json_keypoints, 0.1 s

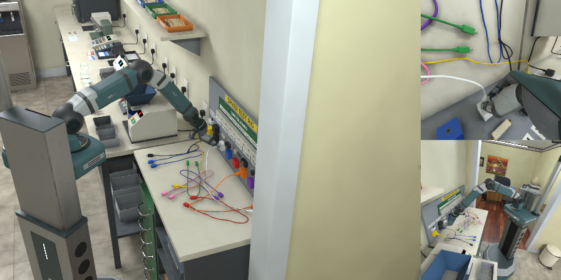R 692 -282 907, 30 -75 -59, 51 65 -57, 0, tips 19 37 124, 17 59 125, 7 45 63. Base. Camera -947 -1193 2007, 75 44 -50, 50 -86 0
{"arm": {"points": [655.6, -191.7, 976.9, 686.6, -288.4, 912.3, 696.8, -275.5, 900.9], "thumb": [18.6, 37.3, 123.5], "index": [16.7, 59.4, 125.0], "middle": [6.8, 45.0, 62.9]}, "base": [0.0, 0.0, 0.000]}

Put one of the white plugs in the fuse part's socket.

{"arm": {"points": [661.3, -198.3, 977.0, 692.7, -295.5, 913.3, 702.9, -282.7, 901.9], "thumb": [19.0, 64.3, 110.9], "index": [21.7, 31.4, 111.0], "middle": [6.8, 45.0, 63.0]}, "base": [0.3, 0.0, -0.001]}
